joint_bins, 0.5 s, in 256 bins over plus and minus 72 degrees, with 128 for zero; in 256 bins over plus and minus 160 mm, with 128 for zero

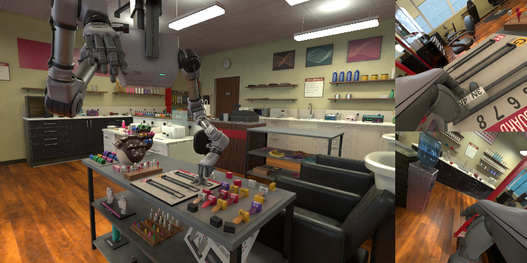R joints 39 21 114 -151 109 -166, 541 -209 504, 6 12 -99, 100 3 7, 96, tips 15 -12 123, 26 105 124, 5 106 125, -16 106 122, -40 102 103. L joints -38 21 112 57 -62 -76, 161 257 46, -5 -3 -100, -35 94 -1, 11, tips 15 -33 125, 21 -59 126, 5 -59 125, -12 -43 56, -28 -40 51. Torso joints 603. Base. Camera 1115 -271 431, -88 45 -13, 45 89 1

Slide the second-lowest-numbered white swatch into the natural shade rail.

128 128 128 128 128 128 255 128 128 128 128 128 128 128 128 128 128 128 128 128 128 128 125 127 130 127 129 127 0 127 136 131 128 123 130 128 125 130 128 128 128 128 128 128 128 128 128 128
